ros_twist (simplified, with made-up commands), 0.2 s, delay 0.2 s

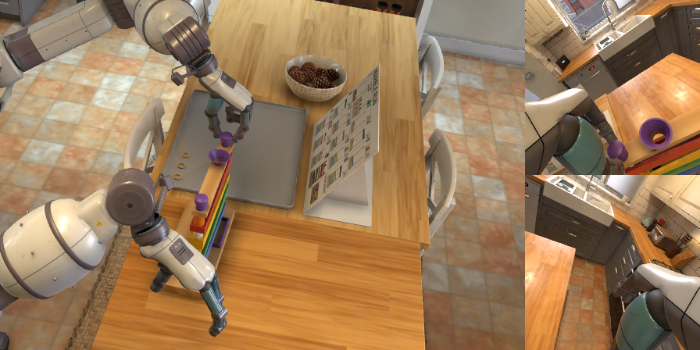R 777 -553 288, 0 0 -100, 87 -50 0, 119, tips 21 -14 152, 30 130 154, 6 130 155. L 816 -44 301, 0 0 -100, -100 8 0, 12, tips 20 -35 154, 25 -79 155, 9 -56 87. Base. Camera 816 -1384 1345, 6 75 -65, 99 3 12

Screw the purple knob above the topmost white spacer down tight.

right_twist: {linear: {x: 0.000, y: 0.000, z: 0.000}, angular: {x: 0.00, y: 0.00, z: 0.00}}
right_gripper: {position: 0.119}
right_thumb: {thumb_x: 0.000, thumb_y: 0.000, thumb_z: 0.000}
right_index: {index_x: 0.000, index_y: 0.000, index_z: 0.000}
right_middle: {middle_x: 0.000, middle_y: 0.000, middle_z: 0.000}
left_twist: {linear: {x: 0.000, y: 0.000, z: 0.000}, angular: {x: 0.00, y: 0.00, z: 0.00}}
left_gripper: {position: 0.018}
left_thumb: {thumb_x: -0.002, thumb_y: 0.021, thumb_z: 0.000}
left_index: {index_x: 0.001, index_y: -0.022, index_z: 0.000}
left_middle: {middle_x: 0.000, middle_y: 0.000, middle_z: 0.000}
cmd_vel: {linear: {x: 0.000, y: 0.000}, angular: {z: 0.00}}
